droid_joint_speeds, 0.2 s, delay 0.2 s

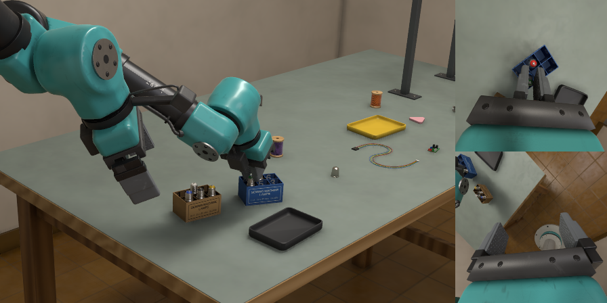R joints -3 10 131 -47 17 -120, 535 -286 246, 46 12 -88, -27 -93 -26, 94. L joints -21 74 56 -59 53 -89, 871 3 68, 43 30 -85, 59 -81 1, 13. Camera 214 -1195 675, 41 83 -39, 90 -43 4

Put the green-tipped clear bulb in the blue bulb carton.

[0.00, 0.00, 0.00, 0.00, 0.00, 0.00, 0.00, 0.00, 0.00, 0.00, 0.00, 0.00, 0.00, 0.75]
